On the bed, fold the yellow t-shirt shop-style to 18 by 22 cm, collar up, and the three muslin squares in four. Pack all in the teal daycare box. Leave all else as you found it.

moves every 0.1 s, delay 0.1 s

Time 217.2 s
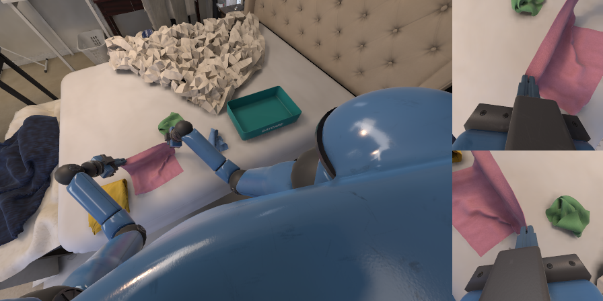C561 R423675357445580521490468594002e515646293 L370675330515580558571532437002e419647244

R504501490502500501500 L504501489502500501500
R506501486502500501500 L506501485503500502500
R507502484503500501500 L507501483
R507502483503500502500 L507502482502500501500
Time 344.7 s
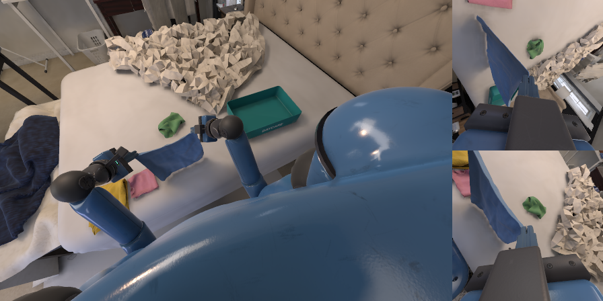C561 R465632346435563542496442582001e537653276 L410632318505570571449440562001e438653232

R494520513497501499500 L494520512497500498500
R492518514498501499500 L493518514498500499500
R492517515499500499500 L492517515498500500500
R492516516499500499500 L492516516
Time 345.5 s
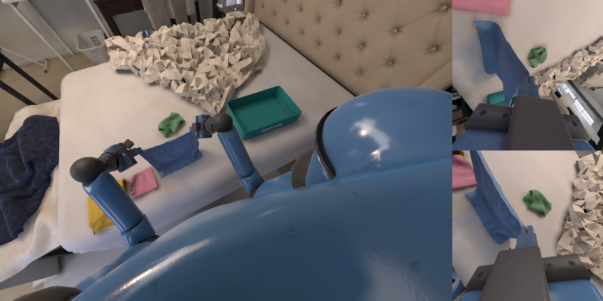C561 R459647359437568537495448585001e533653281 L404647330507574567448446566001e435652237

R492516516498500499500 L492516516497499499500
R493516516497500498500 L492517516497499499500
R492517516497500498500 L492517515497500498500
R492517515497501498500 L492517515497500498500
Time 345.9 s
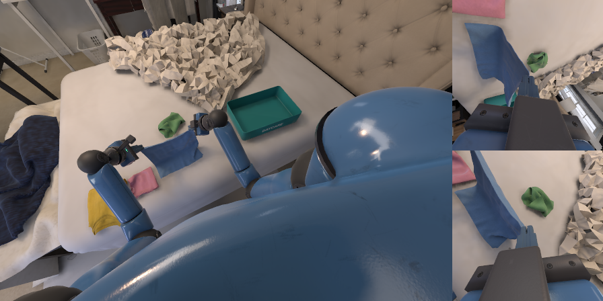C561 R455654366438570535494451587001e530651287 L400654338508577564446450568001e432650242

R492517515496501498500 L491517515497500498500
R492517515496500499500 L492517515497500499500
R493517516497500499500 L492517515497500499500
R493517516498500499500 L492517515497500499500
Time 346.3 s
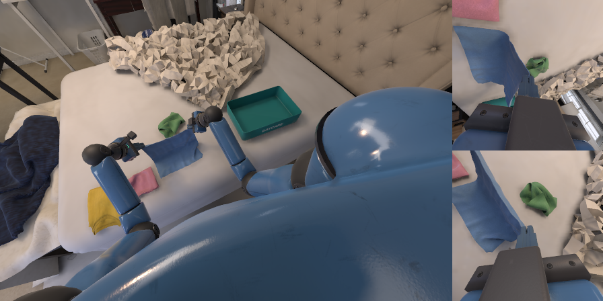C561 R451661373440574531493457590001e527649293 L397661344511579560445454570001e429648247

R493517515498500499500 L492517515497500499500
R492517515498500498500 L492517515498500499500
R492517515498500498500 L492516515498499499500
R493515514498500499500 L492515514498499499500
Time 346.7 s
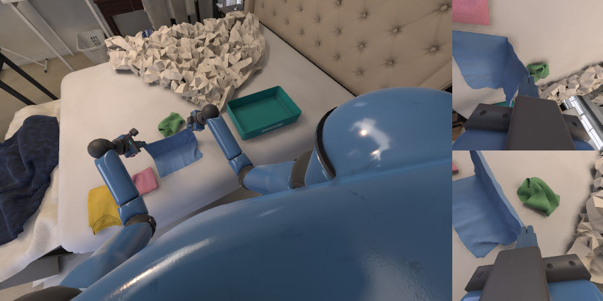C561 R448669380441576528492460591001e523647298 L393669351512582556445458572001e426646253

R494513512 L493513512499500499500
R496510509499501500500 L496510508499500499500
R497507505 L498507505
L499504502
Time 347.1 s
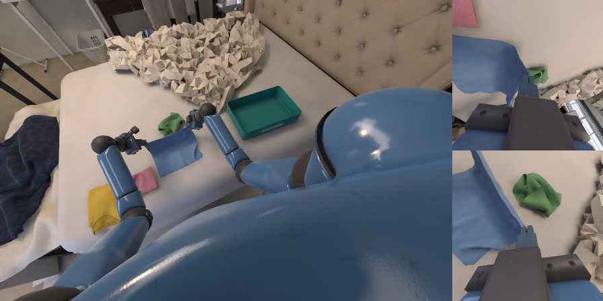C561 R445674385442577526492462592001e521644303 L390674356514583554444461573001e423643257

hold
hold
hold
hold
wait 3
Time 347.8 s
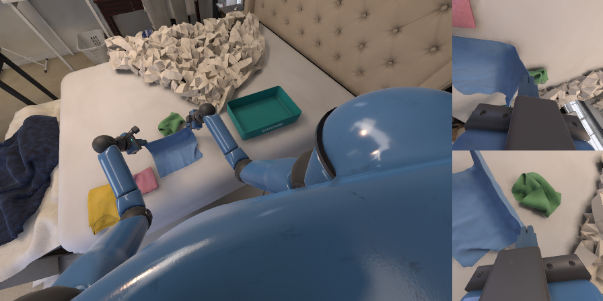C561 R445675386442577526492462592001e520644303 L390675357514583554443461573001e423643258

hold
R501501498 L501501498
R503501494 L502501494
R505501489500499500500 L504501489501500501500
R506501484 L507501485
R507501482501500500500 L508501483502500501500
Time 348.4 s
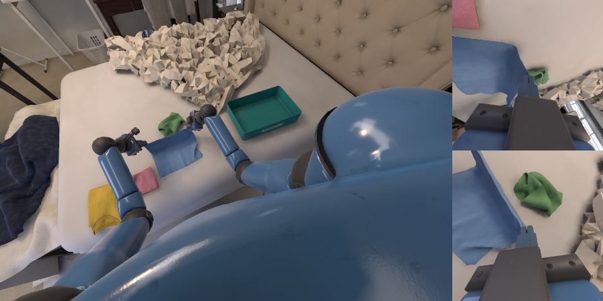C561 R446675383442577526491462592001e522645301 L391675355513583555444461573001e424644255

R509502481501500501500 L508502481
R509503481501500501500 L509503481501500500500
R509504482501500501500 L509504482502500501500
R509507483502500501500 L509507483
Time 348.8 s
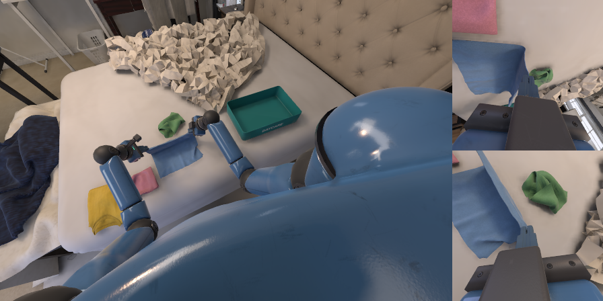C561 R450675375442576527491461592001e526649293 L395675347512581557444458572001e429648248

R509510483 L509510483501500501500
R508513483501500500500 L509513483
R508514484501500501500 L509515483502500500500
R508515484502500501500 L508515484502500501500
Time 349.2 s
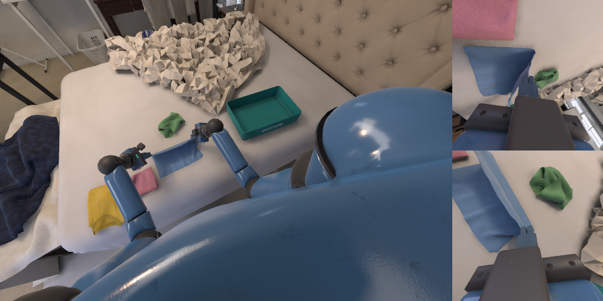C561 R453679367441575529492459591001e531652285 L399679339511581558445456571001e434651239

R509515484502500501500 L508515484502500501500
R509514484502500501500 L509514484
R508514485502500501500 L508514484502500501500
R507515486502500501500 L507515485
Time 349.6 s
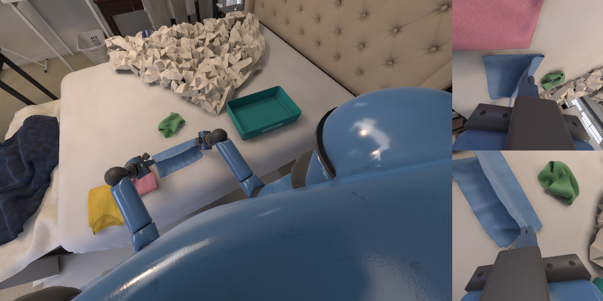C561 R457685360440574531493456590001e537653276 L402685332510579561445454570001e439653230

R507515486502500501500 L508516485502500501500
R507514487502500501500 L507514486502500501500
R506513489 L506513488502500501500
R504510492501500501500 L504510492
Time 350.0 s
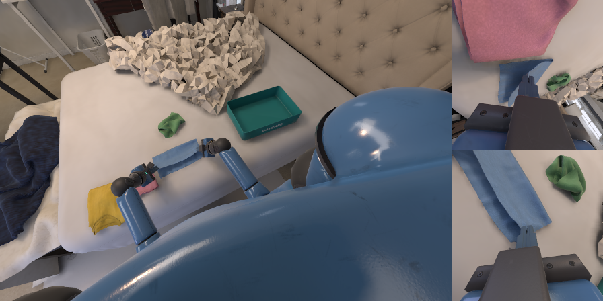C561 R460691354439572533493453588001e542654269 L406691325509577563446451568001e445654222

R503507495 L503507495
L501504498
hold
hold
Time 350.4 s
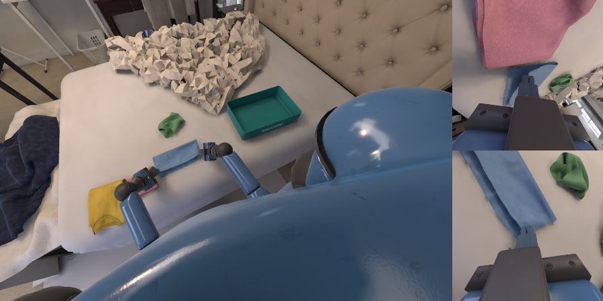C561 R462694352438571534493452588001e544654266 L407694323509576564446450568001e447654219

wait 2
R500502499 L501502499
R501503498 L501503498501500500500
R502505497501500500500 L502504497
R502505496 L503505496
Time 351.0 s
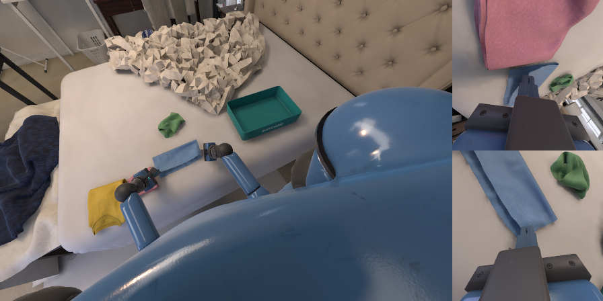C561 R462694351438571534493452588001e544654266 L407694322509576564446449567001e447654218

R502506495501500501500 L504506495501500501500
R502507495 L504507494
R503507496 L504507494
R502505497501500500500 L503505495
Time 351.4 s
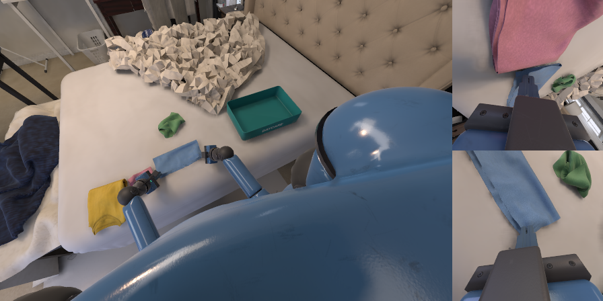C561 R463696349438570535494451587001e545654264 L409697320508575565447448567001e449654216

R502505497 L502505496501500500500
L502504497
R501502499500500501500
hold
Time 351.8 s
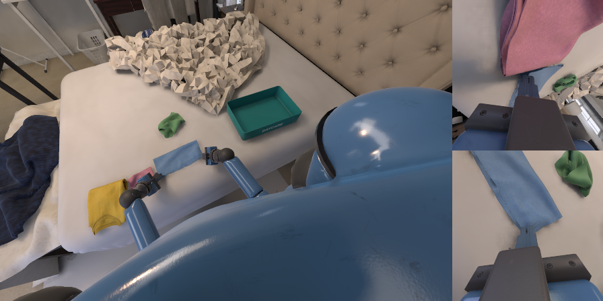C561 R463698348437569535494450587001e546653263 L410698318508575566447448566001e450653214

hold
hold
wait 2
R500501500500500500510 L500501500500500500510
R499501500500500500506 L500500500500500500506
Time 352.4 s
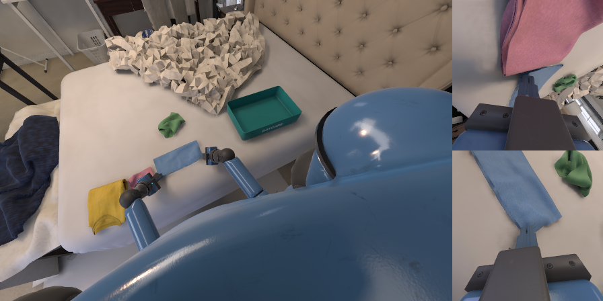C561 R464698348437569535494450587001e547653262 L410698318508575566447448566001e450653214

R499501500500500500508 L499500500500500500509
R500500500
hold
hold
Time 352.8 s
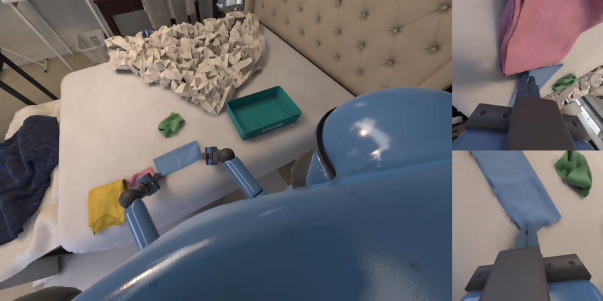C561 R463697348437569535494450587005e547653262 L410698318508575566447448566003e450653214

hold
R500501500500500500497
hold
hold
hold
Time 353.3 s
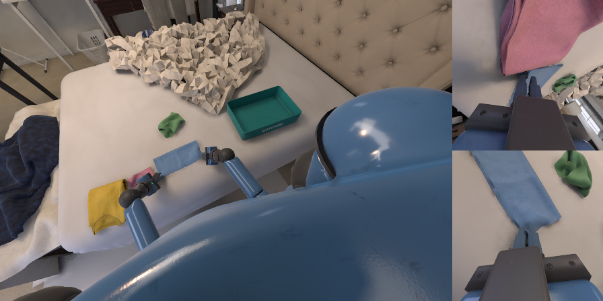C561 R463697348437569535494450587006e547653262 L410698318508575566447448566009e450653214

R500501500500500500507
hold
hold
hold
hold
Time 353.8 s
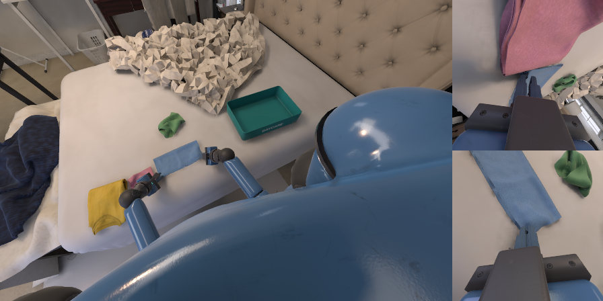C561 R463697348437569535494450587008e547653262 L410698318508575566447448566009e450653214

R500501500500500500504 L500500500500500500503
hold
hold
hold
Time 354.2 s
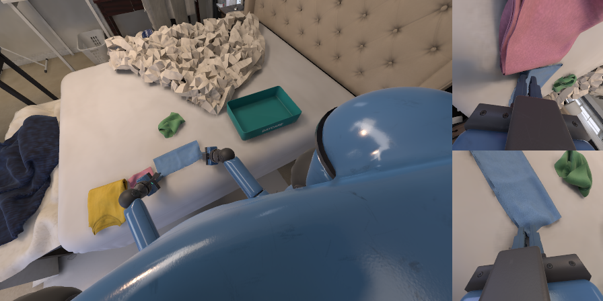C561 R463697348437569535494450587012e547653262 L410697318508575566447448566009e450653214

hold
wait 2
R501501498 L501501498
R503501496 L502501496
R506500493 L503500492
